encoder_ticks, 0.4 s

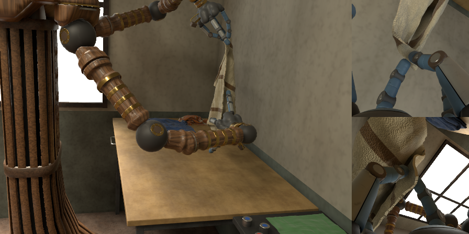R joints 48 45 -72 73 126 -75 -164, 725 -84 1063, -3 99 -10, -97 -1 24, 15, tips 0 -17 179, 146 0 157, 0 17 180, -145 0 159. L joints 26 106 -71 107 70 -94 61, 738 -26 1458, 67 -6 -74, -69 32 -65, 2, tips 0 9 179, 116 0 177, 1 -13 180, -115 0 177. Torso joints 453. Base. Camera 133 -1509 1484, 25 93 -26, 97 -24 7
2600,2564,1225,2882,3486,1199,181,15,0,-17,179,146,0,157,0,17,180,-145,0,159,2339,3257,1238,3271,2840,983,2741,2,0,9,179,116,0,177,1,-13,180,-115,0,177,453,0,0,2048

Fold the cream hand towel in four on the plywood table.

2598,2564,1225,2882,3485,1200,181,0,0,-9,179,147,0,157,0,8,179,-146,0,157,2339,3257,1238,3271,2840,983,2741,0,0,-5,171,116,0,177,0,8,167,-115,0,177,453,0,0,2048
